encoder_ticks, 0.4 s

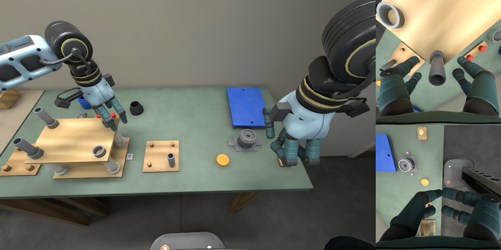R joints 125 67 -99 139 -64 95 72, 301 -198 241, 0 0 -100, -100 0 0, 0, tips 1 1 132, 19 13 105, -19 13 106, -19 -13 106. L joints 96 54 -92 106 -86 91 96, 468 218 158, 0 -1 -100, 72 69 0, 71, tips 19 43 131, 19 -45 131, -19 -43 131, -19 43 131. Torso joints 703. Base. Camera 129 -2 555, 59 -2 -80, -4 -100 0
3472,2813,918,3634,1323,3128,2870,0,1,1,132,19,13,105,-19,13,106,-19,-13,106,3142,2659,997,3250,1072,3086,3138,71,19,43,131,19,-45,131,-19,-43,131,-19,43,131,703,0,0,2048

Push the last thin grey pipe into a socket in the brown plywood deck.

3471,2814,918,3634,1322,3127,2869,0,0,1,132,19,13,105,-19,13,106,-19,-13,105,3244,2608,1052,3235,1174,3192,3018,83,19,49,131,19,-50,131,-19,-26,131,-19,25,131,704,0,0,2048
